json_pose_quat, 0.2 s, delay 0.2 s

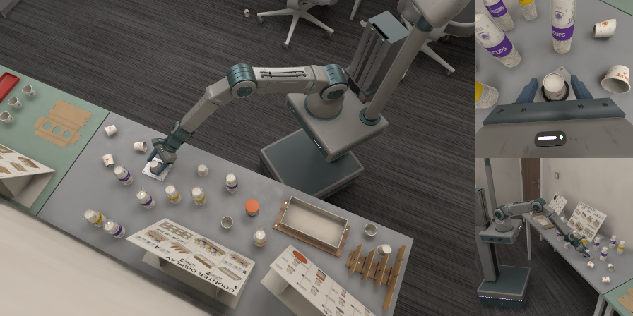R 834 -145 44, 77 6 -64, 7 -100 -1, 67. Base. Camera 744 577 1443, -16 -37 -91, -88 48 -4
{"arm": {"position": [0.834, -0.145, 0.044], "rotation": [0.020, -0.905, -0.031, -0.423], "gripper": 0.067}, "base": [0.000, 0.000, 0.000]}

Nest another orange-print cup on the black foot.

{"arm": {"position": [0.806, -0.145, 0.073], "rotation": [0.021, -0.904, -0.035, -0.426]}}
